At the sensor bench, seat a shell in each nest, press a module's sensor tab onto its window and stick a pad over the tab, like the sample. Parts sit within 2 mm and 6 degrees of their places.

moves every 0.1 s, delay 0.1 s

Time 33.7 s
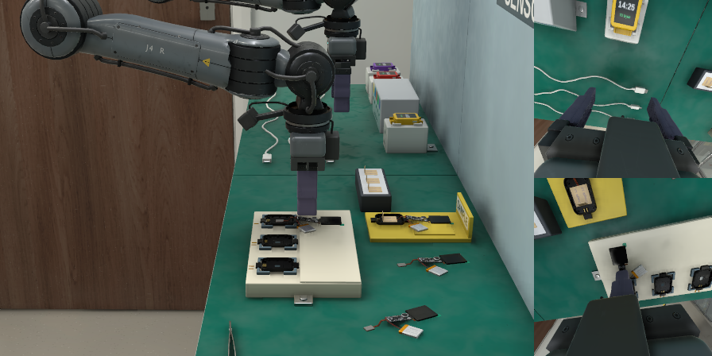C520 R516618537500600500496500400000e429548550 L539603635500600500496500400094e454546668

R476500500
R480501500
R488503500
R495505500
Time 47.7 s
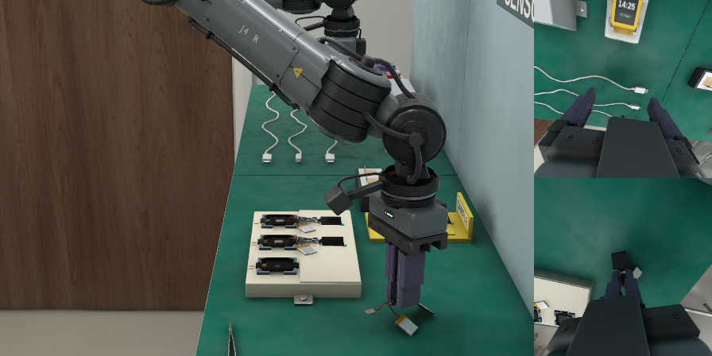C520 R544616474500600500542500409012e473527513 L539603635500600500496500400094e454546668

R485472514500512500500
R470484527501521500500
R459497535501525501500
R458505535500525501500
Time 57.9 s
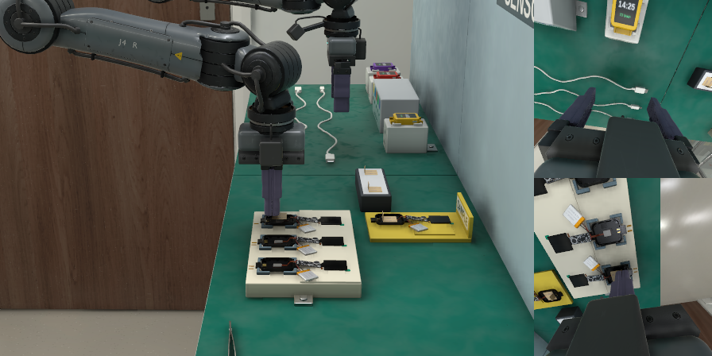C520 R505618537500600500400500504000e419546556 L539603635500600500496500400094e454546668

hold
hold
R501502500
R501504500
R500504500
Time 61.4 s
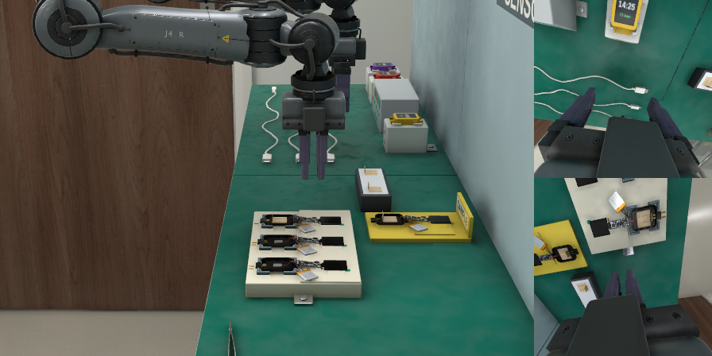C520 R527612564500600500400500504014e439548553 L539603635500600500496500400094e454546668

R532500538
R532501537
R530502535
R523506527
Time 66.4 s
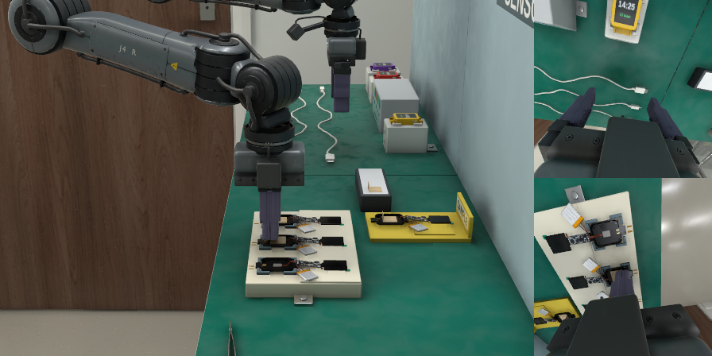C520 R504620519500600500400500504000e425547557 L539603635500600500496500400094e454546668

hold
R500501500500500500500
hold
hold
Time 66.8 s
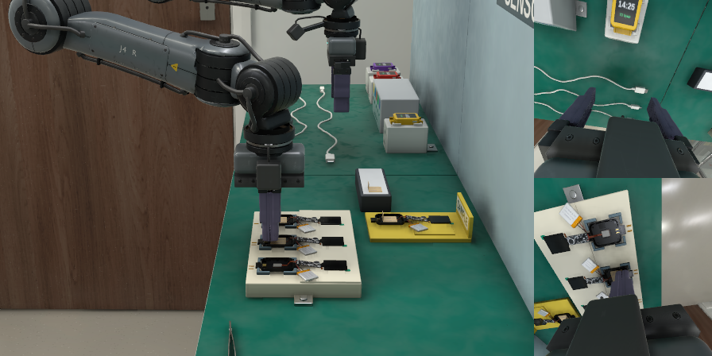C520 R504620519500600500400500504013e425547557 L539604635500600500496500400094e454546668

hold
hold
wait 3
R497500500
R495501500
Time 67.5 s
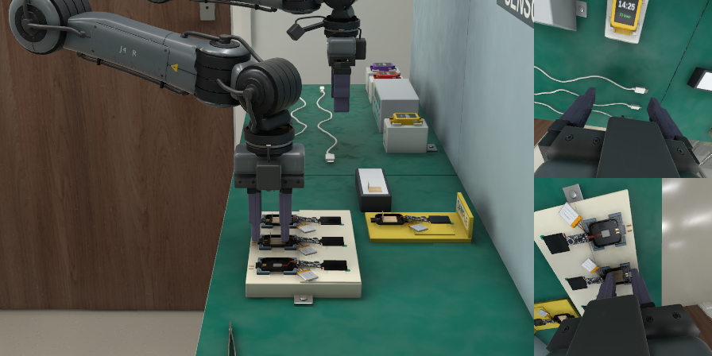C520 R504620519500600500400500504030e424547557 L539603635500600500496500400094e454546668

R495502500
R498503500
R500503500
R500502500
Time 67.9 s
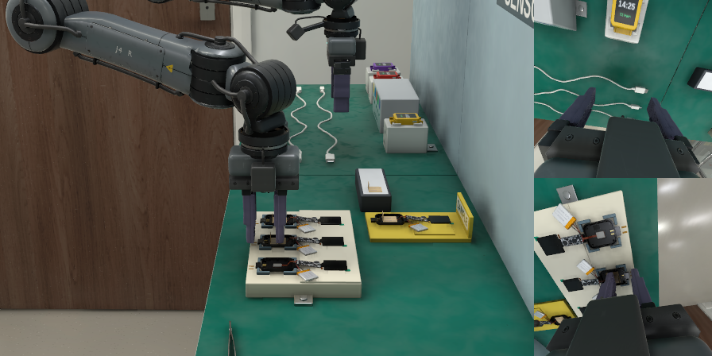C520 R503621519500600500400500504030e424547558 L539603635500600500496500400094e454546668

R500502500
R500503500
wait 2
R500494500
R501485501500500501484
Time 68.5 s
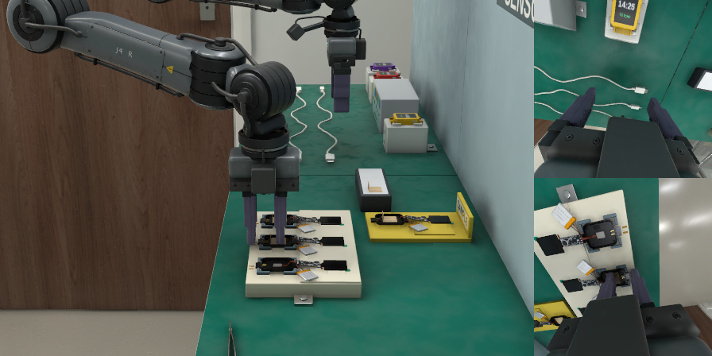C520 R503620519500600500400500504030e423547558 L539604635500600500496500400094e454546668

R508478508
R515477517
R526485530
R535494539
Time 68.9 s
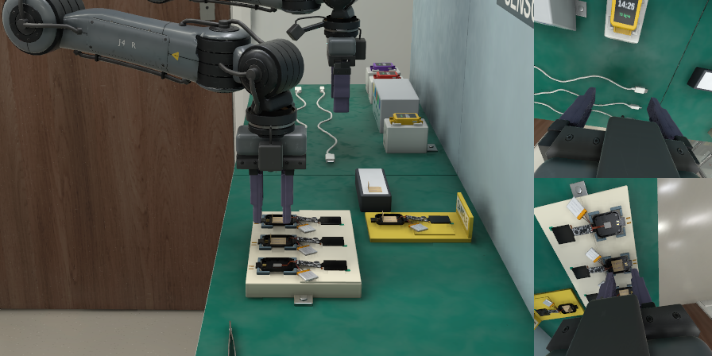C520 R510612526500600500400500504015e425547553 L539604635500600500496500400094e454546668

R539498543
R538500543
R538500543
R538500543
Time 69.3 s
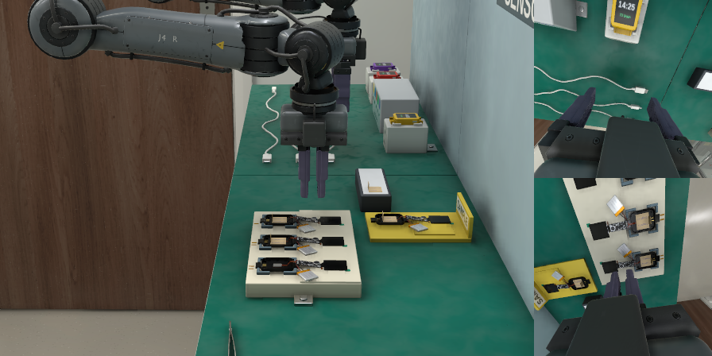C520 R525612543499600500400499504014e438548551 L539603635500600500496500400094e454546668

R539500543
R536502541
R529506532e528494511
R519511522e519495509
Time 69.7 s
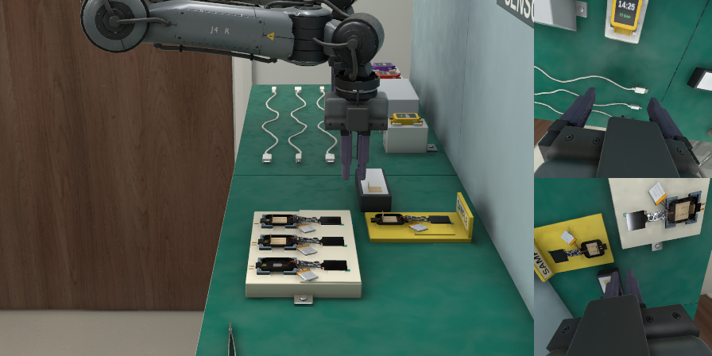C520 R543613562499600500400499504014e454545555 L539603635500600500496500400094e454546668

R508510510
R502505503
hold
hold
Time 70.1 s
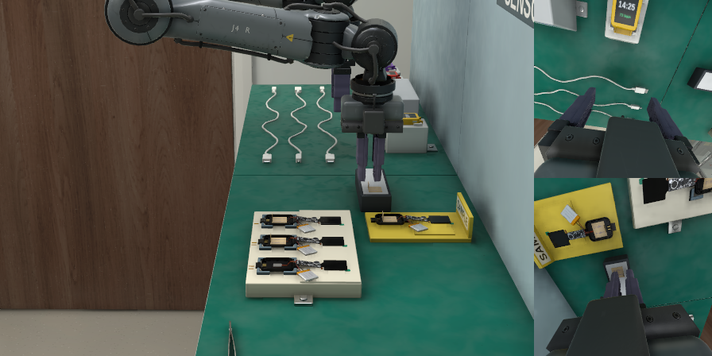C520 R545616565499600500400499504014e457544557 L539603635500600500496500400094e454546668

R500501500
hold
hold
R500503500500499500500
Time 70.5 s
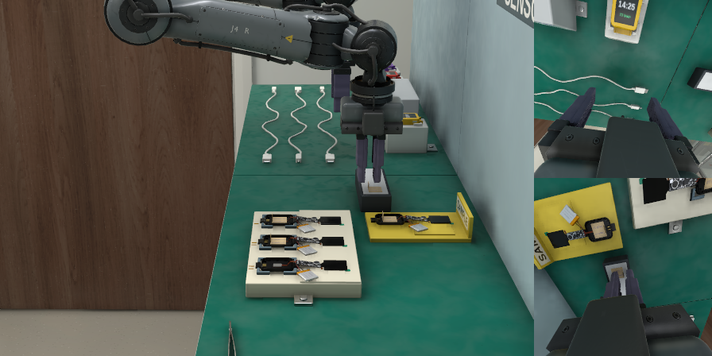C520 R545616565500600500400500504014e457544557 L539603635500600500496500400094e454546668

R500506500
R500506500
R500505500
hold
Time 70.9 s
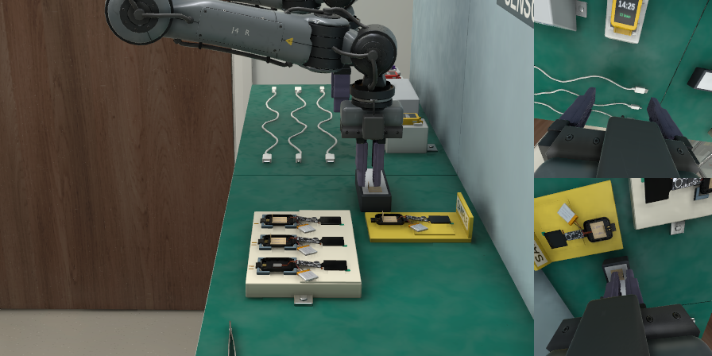C520 R545618565499600500400499503014e458544558 L539603635500600500496500400094e454546668

hold
R500500500500500500486
R500500500
hold
hold
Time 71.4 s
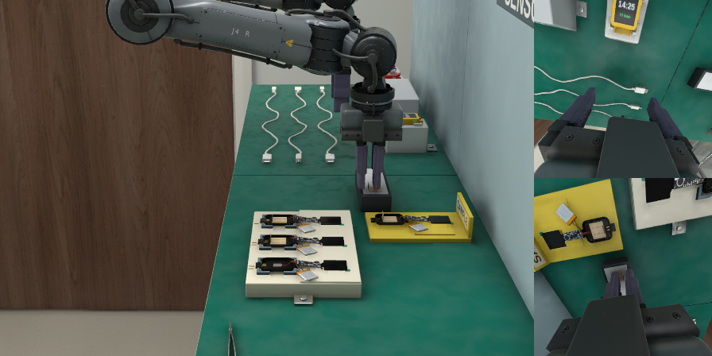C520 R545619565499600500400499503000e458544558 L539603635500600500496500400094e454546668

hold
hold
R500494500
R499488498
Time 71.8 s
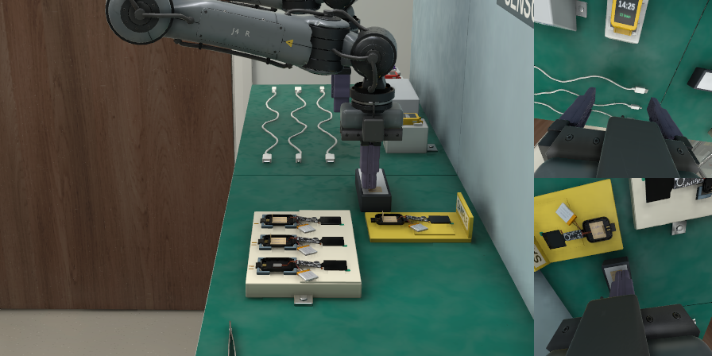C520 R545617565500600500400500503000e457544558 L539603635500600500496500400094e454546668

R491487486
R482490472
R475495460
R472498454
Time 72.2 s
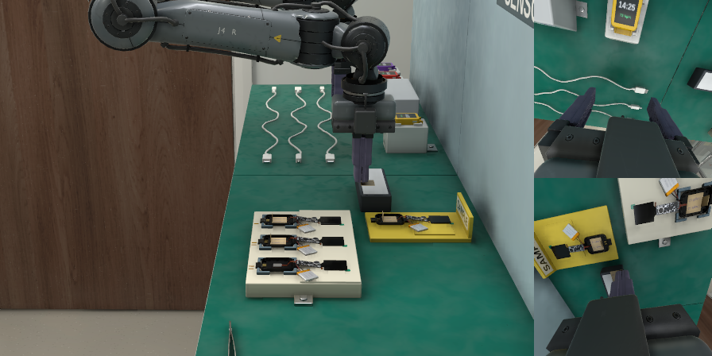C520 R536613551500600500400500503000e449546553 L539603635500600500496500400094e454546668

R471499452
R471500452
R471500452
R471500452
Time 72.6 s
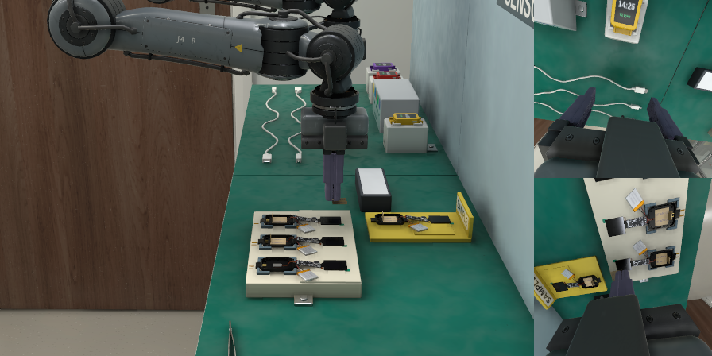C520 R525613533500600500400500503000e437548551 L539603635500600500496500400094e454546668

R471500452
R471501453
R471502453
R472504455
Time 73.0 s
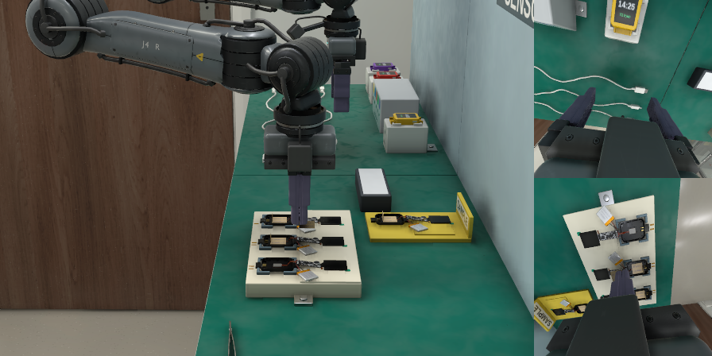C520 R510613509500600500400500503000e431548552 L539603635500600500496500400094e454546668

R478507464
R485510475
R493510488
R498508497
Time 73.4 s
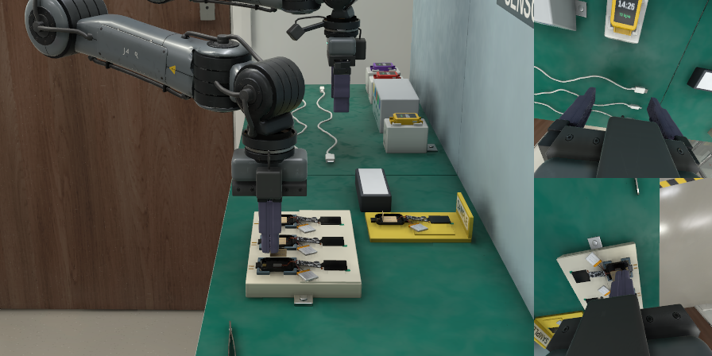C520 R504617500500600500400500503000e432548553 L539604635500600500496500400094e454546668

R500505500
R500503500
hold
hold
